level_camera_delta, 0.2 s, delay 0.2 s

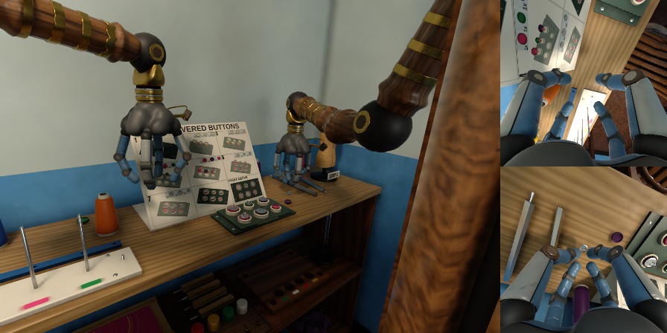R 169 330 944, 0 100 0, -98 0 -22, 22, tips 0 -21 179, 22 1 179, 0 21 178, -21 0 179. L -227 221 617, 0 100 0, 99 0 15, 70, tips 0 45 179, 45 0 179, 0 -45 179, -45 0 179. Base. Camera 392, 1 29 96, 100 -4 0

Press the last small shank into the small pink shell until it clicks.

R501540499500499500501t500500500i500500500m500500500r500500500 L500500500500500500499t500499500i500500500m500500500r500500500 B500500500
